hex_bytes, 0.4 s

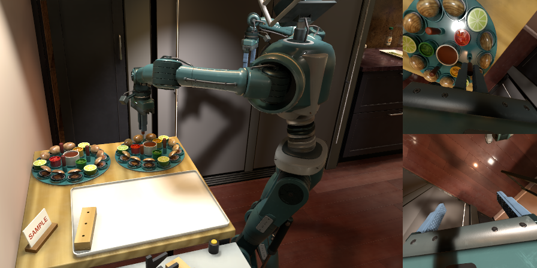R 255 413 1741, 0 100 0, -41 0 -91, 110. L -205 574 1266, 0 100 -1, -58 1 82, 12. Base. Camera 671, 2 42 91, 100 -4 0

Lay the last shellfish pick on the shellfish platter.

8008008008008008000007FC7FC85A800800800EA9800800800
